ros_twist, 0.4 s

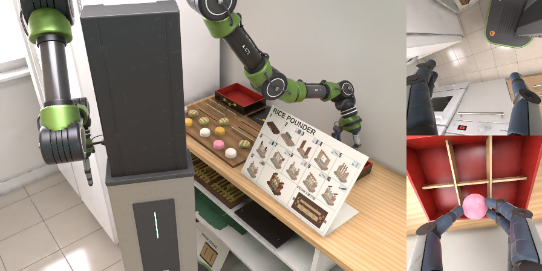R 136 -778 78, 0 1 -100, 90 43 0, 36, tips 0 -27 145, 12 26 147, -12 27 147. L 145 223 124, 25 1 -97, -97 -5 -25, 126, tips 0 75 145, 12 -74 147, -12 -74 147. Base. Camera -1011 -32 987, 82 -12 -56, -16 -99 -2

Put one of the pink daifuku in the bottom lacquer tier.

right_twist: {linear: {x: -0.001, y: 0.002, z: -0.057}, angular: {x: -0.01, y: -0.01, z: 0.00}}
right_gripper: {position: 0.022}
right_thumb: {thumb_x: 0.000, thumb_y: -0.003, thumb_z: 0.002}
right_index: {index_x: 0.000, index_y: 0.000, index_z: -0.001}
right_middle: {middle_x: 0.000, middle_y: 0.000, middle_z: -0.001}
left_twist: {linear: {x: 0.000, y: 0.000, z: 0.000}, angular: {x: 0.00, y: 0.00, z: 0.00}}
left_gripper: {position: 0.126}
left_thumb: {thumb_x: 0.000, thumb_y: 0.000, thumb_z: 0.000}
left_index: {index_x: 0.000, index_y: 0.000, index_z: 0.000}
left_middle: {middle_x: 0.000, middle_y: 0.000, middle_z: 0.000}
cmd_vel: {linear: {x: 0.000, y: 0.000}, angular: {z: 0.000}}
